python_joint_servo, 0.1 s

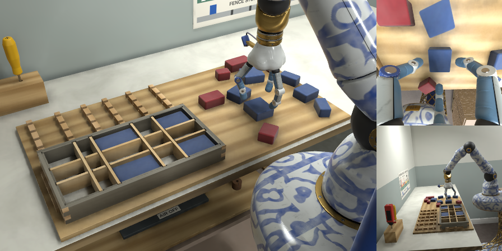R joints -33 35 -55 119 40 47 75, 441 -81 875, -1 0 -100, -53 -85 0, 74, tips 0 -45 146, 39 22 147, -39 22 147. Torso joints 506. Base. Camera -208 515 1427, 69 -40 -60, -50 -87 0
arm.servo_j([-0.569, 0.615, -0.960, 2.083, 0.704, 0.818, 1.304])
arm.gripper.move(0.074)
arm.move_thumb(0.000, -0.045, 0.146)
arm.move_index(0.039, 0.022, 0.147)
arm.move_middle(-0.039, 0.022, 0.147)
torso.move(0.506)
base.move(0.000, 0.000, 0.000)

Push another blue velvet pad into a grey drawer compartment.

arm.servo_j([-0.567, 0.619, -0.954, 2.089, 0.709, 0.806, 1.298])
arm.gripper.move(0.073)
arm.move_thumb(0.000, -0.044, 0.146)
arm.move_middle(-0.039, 0.023, 0.147)
